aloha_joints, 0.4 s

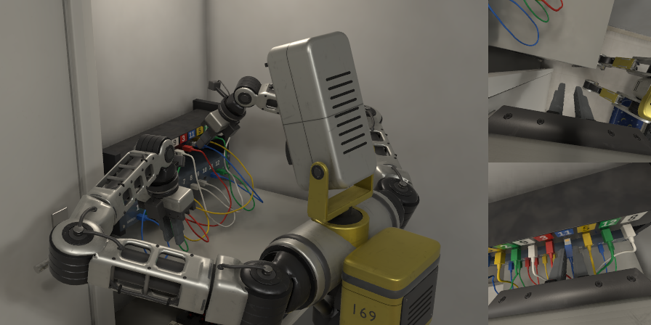R joints 112 49 -97 77 87 -64 24, 637 -298 210, 65 8 -76, 13 -99 0, 13. L joints 105 37 -81 109 109 -89 -8, 387 72 163, 3 -24 -97, -99 -11 0, 18. Torso joints 324. Base. Camera -525 983 832, 58 -73 -37, -78 -63 0
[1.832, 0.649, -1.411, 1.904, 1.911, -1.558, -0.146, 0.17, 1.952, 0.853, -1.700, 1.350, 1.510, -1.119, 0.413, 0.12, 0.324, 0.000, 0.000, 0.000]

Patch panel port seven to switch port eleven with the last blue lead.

[1.831, 0.648, -1.411, 1.902, 1.910, -1.558, -0.148, 0.17, 1.932, 0.806, -1.692, 1.272, 1.517, -1.106, 0.380, 0.00, 0.324, 0.000, 0.000, 0.000]
